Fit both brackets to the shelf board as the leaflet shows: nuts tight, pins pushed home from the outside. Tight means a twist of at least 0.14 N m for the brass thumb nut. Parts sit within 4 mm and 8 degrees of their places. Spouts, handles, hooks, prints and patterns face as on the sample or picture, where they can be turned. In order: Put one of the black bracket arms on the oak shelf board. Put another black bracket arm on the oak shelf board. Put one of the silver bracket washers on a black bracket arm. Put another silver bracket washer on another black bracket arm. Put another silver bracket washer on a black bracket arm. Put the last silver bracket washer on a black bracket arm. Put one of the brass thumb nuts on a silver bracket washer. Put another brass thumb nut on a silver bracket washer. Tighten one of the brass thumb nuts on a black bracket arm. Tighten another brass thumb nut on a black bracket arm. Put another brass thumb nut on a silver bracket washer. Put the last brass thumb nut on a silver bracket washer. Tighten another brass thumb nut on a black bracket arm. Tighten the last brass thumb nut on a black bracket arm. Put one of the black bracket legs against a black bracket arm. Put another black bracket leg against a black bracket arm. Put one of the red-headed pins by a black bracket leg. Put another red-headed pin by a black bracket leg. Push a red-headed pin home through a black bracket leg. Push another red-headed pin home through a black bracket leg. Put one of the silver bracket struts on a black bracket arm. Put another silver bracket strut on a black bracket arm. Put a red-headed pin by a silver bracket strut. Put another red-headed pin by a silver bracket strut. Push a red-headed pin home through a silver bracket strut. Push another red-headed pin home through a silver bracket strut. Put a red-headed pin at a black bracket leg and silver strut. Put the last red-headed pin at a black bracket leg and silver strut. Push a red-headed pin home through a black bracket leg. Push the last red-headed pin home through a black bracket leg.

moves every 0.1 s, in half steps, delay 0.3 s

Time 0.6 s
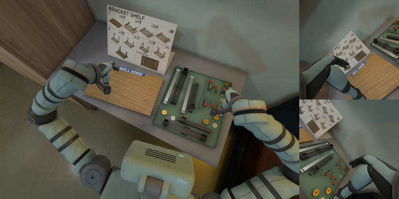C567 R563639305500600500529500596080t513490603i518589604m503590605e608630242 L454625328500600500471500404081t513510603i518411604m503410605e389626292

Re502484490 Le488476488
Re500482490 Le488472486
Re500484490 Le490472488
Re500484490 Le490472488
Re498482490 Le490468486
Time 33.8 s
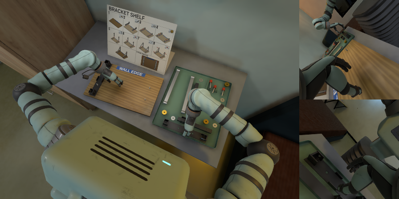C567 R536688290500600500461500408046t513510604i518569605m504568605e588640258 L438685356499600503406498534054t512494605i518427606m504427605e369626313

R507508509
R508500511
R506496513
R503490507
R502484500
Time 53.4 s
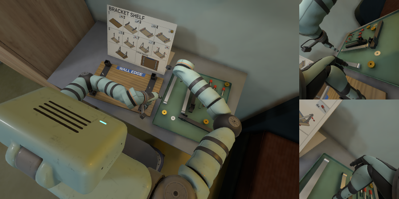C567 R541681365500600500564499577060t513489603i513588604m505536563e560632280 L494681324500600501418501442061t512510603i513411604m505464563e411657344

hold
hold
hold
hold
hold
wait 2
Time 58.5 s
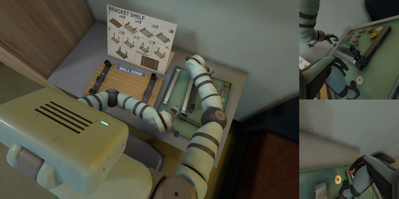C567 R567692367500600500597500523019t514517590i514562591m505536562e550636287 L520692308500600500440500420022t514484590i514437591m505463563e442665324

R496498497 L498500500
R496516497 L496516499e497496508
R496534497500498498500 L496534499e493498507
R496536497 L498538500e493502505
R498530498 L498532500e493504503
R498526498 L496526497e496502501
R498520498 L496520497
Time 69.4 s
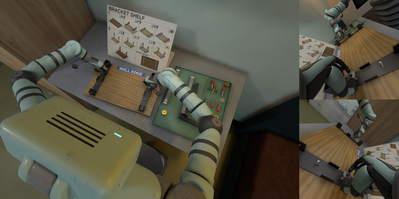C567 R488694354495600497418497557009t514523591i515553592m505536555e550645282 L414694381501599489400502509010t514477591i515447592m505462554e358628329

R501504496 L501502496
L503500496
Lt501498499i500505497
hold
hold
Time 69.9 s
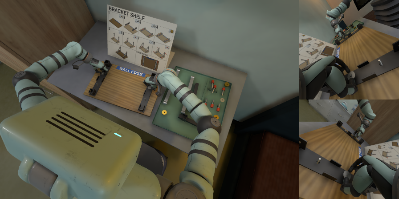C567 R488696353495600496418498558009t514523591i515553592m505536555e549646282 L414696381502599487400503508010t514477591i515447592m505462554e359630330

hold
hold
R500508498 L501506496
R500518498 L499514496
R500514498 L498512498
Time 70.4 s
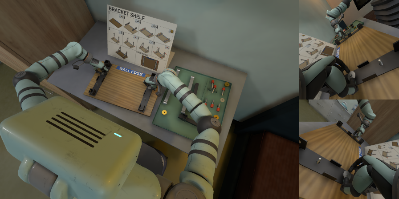C567 R488696353495600496418498558009t514523591i515553592m505536555e549646282 L414696381502599487400503508010t515477591i515447591m505462554e359630330

Rt499503498i501496498m500501499 L500504498
R501498496
hold
hold
R500498498
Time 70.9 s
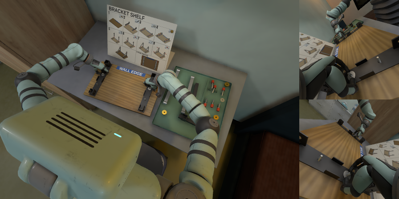C567 R488699354495600496418498558009t514523591i515554591m505537554e548648281 L414699381502599487400503508010t516477591i515447591m505462554e359632330

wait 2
Rt500501499i500498499 Lt499499499i500502499
Rt501500500i500499500 Lt499500500i500501500
Rt500499500i500501500 Lt500501500i500499500
Rt500498500i500502500 Lt500502500i500498500
Rt499497500i500503500 Lt500503500i500497500
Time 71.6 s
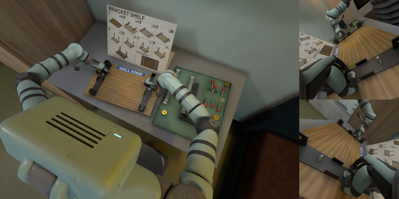C567 R488699353495600496418498558009t514524590i515554591m505537554e548648281 L414699380502599487400503508010t515477591i515447591m505462554e359632330

Rt499496501i499504500 Lt500504501i500497500
Rt499494501i499505500m500499503 Lt499506501i499495500m500501503
Rt500494500m500500505 Lt498506500m500500505
Rm500499506 Lm500500505
R500498498500498500500m500500505 Lt498503500i500498500m500500505
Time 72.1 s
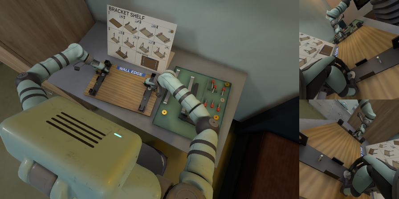C567 R488699354495600496418498558014t513521590i514557591m505537554e548648281 L414699381502599487400503508014t515480590i515444591m505462554e359632330

R501484496 L500496498
R503458496m500500502 L500490498
R524446490500504500500t500503500i500497499m500500501 L501482496t499500500m500500501
R560452479500508498500t500501500i500501500m500500501 L501478496t501498500m500500501
R587466471500510498500t500501500i500499500 L503478496t501497500
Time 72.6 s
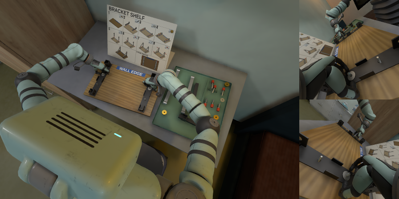C567 R488697353495600496418498557020t513516590i514560591m505537561e548648282 L414699381502599487400503508021t513485590i514439591m505463561e359632330

R600476469500510500500t501501500i500501500 L503478496
R602480469500510500500i500501500 L500480498
R602480469500510498500t500501500 L500484498500502500500
R602480469500512498500 L500486498
R602482469498512498500 L498486498
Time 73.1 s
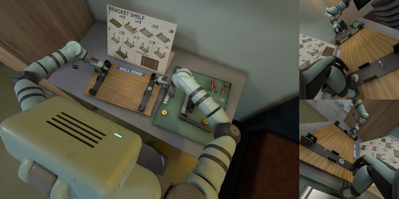C567 R508688348496600497423499564018t514517590i514560591m505537562e563642274 L414694380502599487400503508019t514482590i514439591m505463562e358629329

R602480469498510498500 L501488496
R602480467500510500500 L501492496
R600480469500512500500 L500492498
R593482472500512498500 L500492498
R578484478500508498500
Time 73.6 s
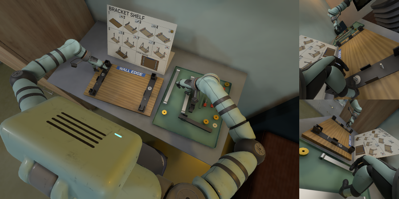C567 R536683340497600497430500571018t514518590i514561591m505537562e577638259 L414692380502599487400503509018t514482590i514439591m505463562e358628329

R557488483500506498500
R534492487 L500496498
R515494492
R507496497
hold
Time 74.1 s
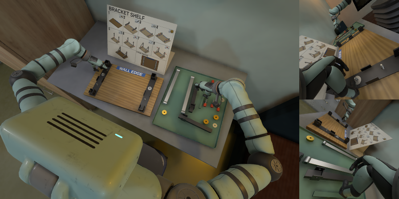C567 R557679335497600498436500577018t514518590i514561591m505537562e584634247 L414691380502599487400503509018t514482590i514439591m505463562e358627329

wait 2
Rt503502501i500503502m500500501
Rt522513503i499516507m500499513
Rt538529497i501539503m498524538
Rt539544485i504547495m498568537
Rt521552473i508542485m499586513
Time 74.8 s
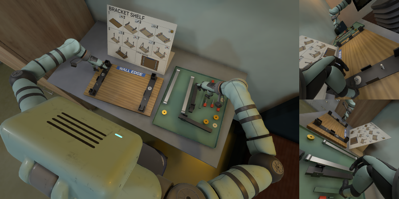C567 R558679334498600498436500577018t514518590i514561591m505537562e584634246 L414691381502599487400503509018t514482590i514439591m505463562e358627329

Rt498546472i507523486m501568490
Rt490528481i506510490
Rt491511493i502500499m500508494
Rt496495505i496482515m499482510
Rt494482511i492453525m499440511
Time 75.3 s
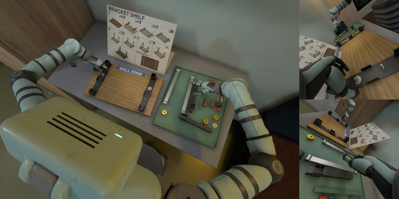C567 R558679334498600498436500577029t560574570i520617586m503616597e584634246 L414691381502599487400503509018t514482590i514439591m505463562e358627329

Rt486471511i493432520m501421487
Rt475463502i498437507m502435464
Rt475468495i500462498m503468463
Rt483479495i501485497
Rt491489497i500495499
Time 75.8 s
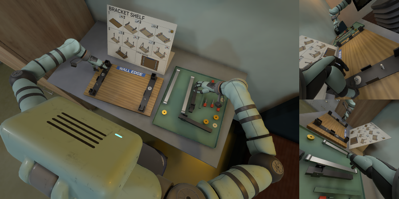C567 R558679334498600498436500577000t544571573i514579607m502568602e584634246 L414691381502599487400503509018t514482590i514439591m505463562e358627329

Rt495496498i500499500m500500495
R517502497500506500500i500498500
R547512495500512498500t499499499
R574520493500516498500t499499499
R592526492502522498500
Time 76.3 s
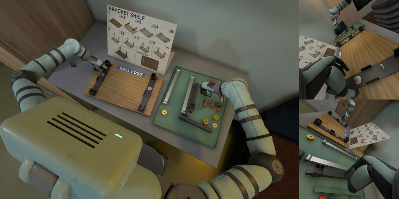C567 R558679334498600498436500577000t520538569i514542605m505536565e584634246 L414691381502599487400503509018t514482590i514439591m505463562e358627329

R601528491502524498500
R599528491501522496500
R582522494501520496500e497502504
R557514495503514496500
R535506495502508498500
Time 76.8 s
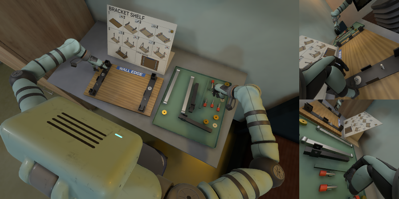C567 R578685333498600499450500586000t518537568i514541605m505537562e585636243 L414691381502599487400503509018t514482590i514439591m505463562e358627329

R517502497500504498500
R506500499500502498500
hold
hold
hold
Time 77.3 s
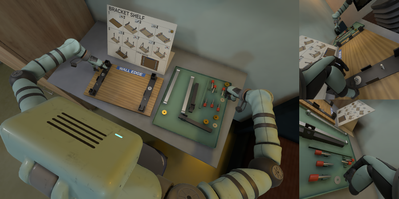C567 R593690333500600500460500592000t518537568i514541605m505537562e585637243 L414691381502599487400503509018t514482590i514439591m505463562e358627329

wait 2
R500516498
R500536500
R500538500
R498530500
R498520498
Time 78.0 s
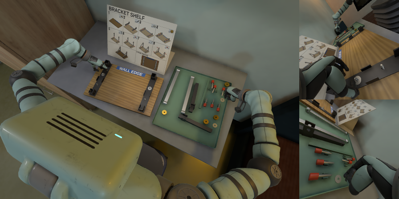C567 R593693333500600500460500592000t518537568i514541605m505537562e584638243 L414691380502599487400503509018t514482590i514439591m505463562e358627329

R500512498
R498506498
R498504498
R492502501i500499500
R485502504i500499500
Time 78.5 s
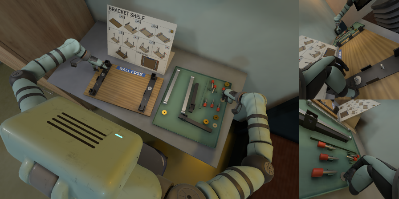C567 R593700333500600500460500592000t518537568i514540605m505537562e582642245 L414691381502599487400503509018t514482590i514439591m505463562e358627329

R483500503i500499500
R481500505i499503501
R481500505
R481500505
R483500505i499504501
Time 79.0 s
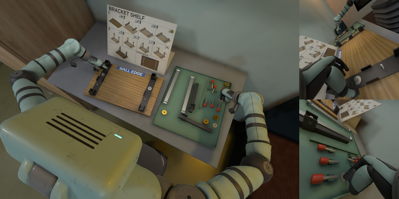C567 R590700335500600500460500592000t518537568i515537603m505537562e582642245 L414691381502599487400503509018t514482590i514439591m505463562e358627329

R483500503i499505502
R488500502
R494498501
R498484498
R503466496i499504501
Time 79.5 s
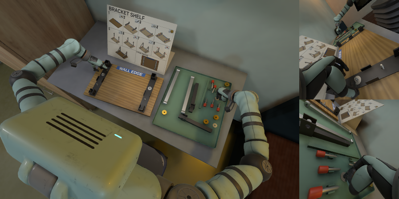C567 R585700336500600500460500592000t518537568i515538604m505537562e582643246 L414691381502599487400503509018t514482590i514439591m505463562e358627329

R505456495i500501500
R503456494i500499500
R503464496
R503476496
R500486498
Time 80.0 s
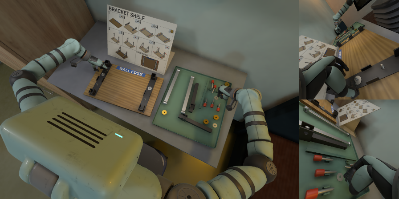C567 R586694336500600500460500592000t518537568i515540604m505537562e583640245 L414691381502599487400503509018t514482590i514439591m505463562e358627329

R500492498
hold
hold
hold
hold
hold
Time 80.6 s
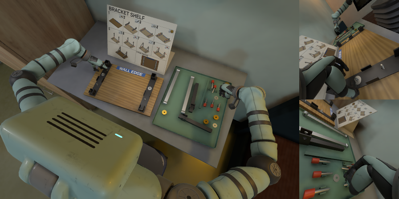C567 R586689336500600500460500592000t518537568i514540605m505537562e584637245 L414691381502599487400503509018t514482590i514439591m505463562e358627329

R492496470
R485498443e519488444
R480498420
R478498406500500502500
R475500401
R474500405
R477500413
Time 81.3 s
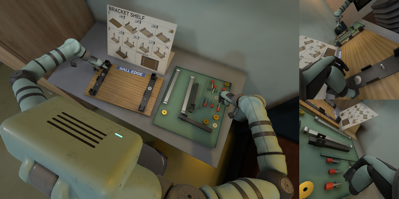C567 R583689323501600500460500592000t518537568i514540605m505537562e588635233 L414691381502599487400503509018t514482590i514439591m505463562e358627329

R479500424
R485498441
R492498460
R495498479
R498498490
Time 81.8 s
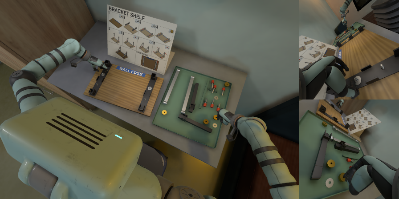C567 R577690301500600500460500592000t518537568i514540605m505537562e590627211 L414691380502599487400503509018t514482590i514439591m505463562e358628329

hold
hold
hold
hold
hold
hold
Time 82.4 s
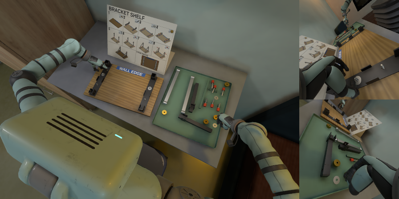C567 R576690297500600500460500592000t518537568i514540605m505537562e589624207 L414691380502599487400503509018t514482590i514439591m505463562e358628329

hold
R498498500
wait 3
R498518498
R498536498
R500538498
R501532496
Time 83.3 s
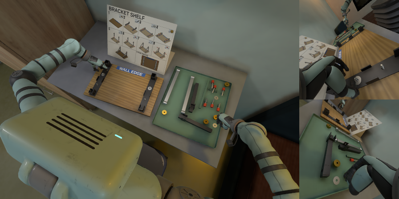C567 R576690297500600500460500592000t518537568i514540605m505537562e589624207 L414691380502599487400503509018t514482590i514439591m505463562e358628329

R501522496
R498512498
R498506498
R498504498
R500504490
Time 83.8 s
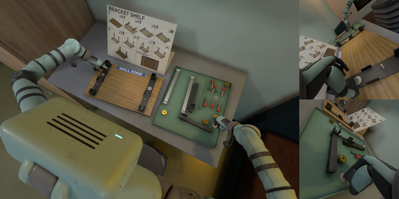C567 R576699297500600500460500592000t518537568i514540605m505537562e589630208 L414691381502599487400503509018t514482590i514439591m505463562e358628329

R499502482
R497502477i500502501
R498502475
R499502478
R499502480
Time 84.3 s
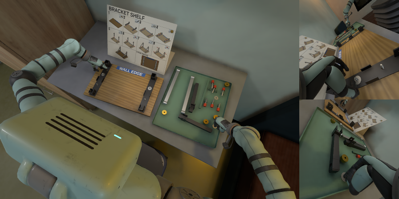C567 R576700295500600500460500592000t518537568i515539604m505537562e589630207 L414691380502599487400503509018t514482590i514439591m505463562e358628329

R498502484i499502501
R500500490
R501486496
R500470500
R500458502i500499500
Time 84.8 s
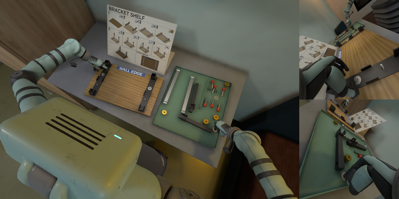C567 R575700290500600500460500592000t518537568i515540604m505537562e588627203 L414691380502599487400503509018t514482590i514439591m505463562e358628329

R500456502
R500464500
R500476500
R500486500
R500492500
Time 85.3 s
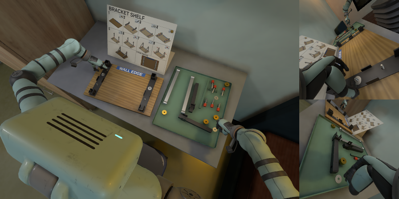C567 R575691291500600500460500592000t518537568i514541605m505537562e589622202 L414691380502599487400503509018t514482590i514439591m505463562e358628329

hold
hold
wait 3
R474494510500510500500 L521494495502500500500t500502500i500498500
R448490524500520500500 L546490493
R430488534500528500500 L564486494502500500500
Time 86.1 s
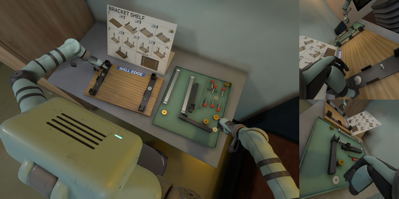C567 R576689291500600500460500592000t518537568i514540605m505537562e589620202 L414691380502599487400503509018t514482590i514439591m505463562e358628329

R421486538500532500500 L576484493504500501500
R419484540502536500500 L582484490e531504525
R419484540502536500500 L582482490504500501500
R419484540502536500500 L584482491
R419482540502536500500 L582482492504502499500
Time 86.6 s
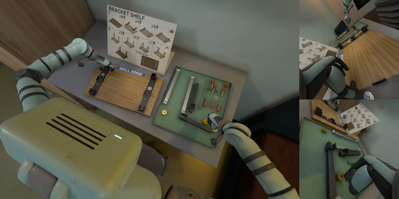C567 R561687298500600499478501598000t518537568i514540605m505537562e590625208 L427689380501599489400502509021t514484590i514437591m505463562e362629333

R419484540500536500500 L580484492
R419484538500536500500 L576484490504500499500
R424486537500532500500 L566486492
R430486532500530500500 L552488494
R448488524500524500500 L537490494
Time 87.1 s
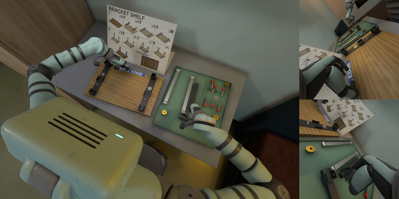C567 R539684310500600500512500599000t518537568i514540605m505537562e586642230 L450685378500600492401501510021t514484590i514437591m505463562e372631340

R465492515500514498500 L523492495502500500500
R483496505500508500500 L513494496
R494496501
R498496498
hold
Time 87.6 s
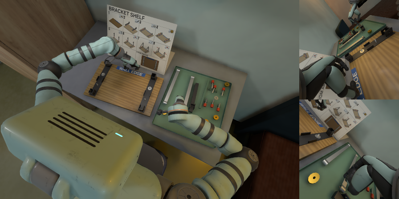C567 R523681318501600500535500594000t518537568i514540605m505537562e576649254 L463683377500600493401501510021t514484590i514437591m505463562e380632344

hold
R500498498
hold
Rt500501506i499508502
Rt499494524i498524504
Rt496474535i498535502
Rt495455529i499541498
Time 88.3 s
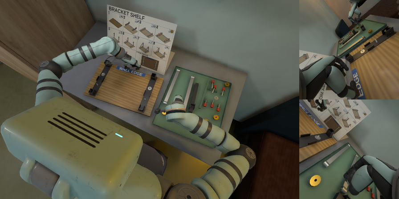C567 R522681318500600500536500593000t518537568i514540605m505537562e575649255 L464683377500600494401501510021t514484590i514437591m505463562e381632344

Rt496459514
hold
Rt500490498i500508498
Rt500495499
hold
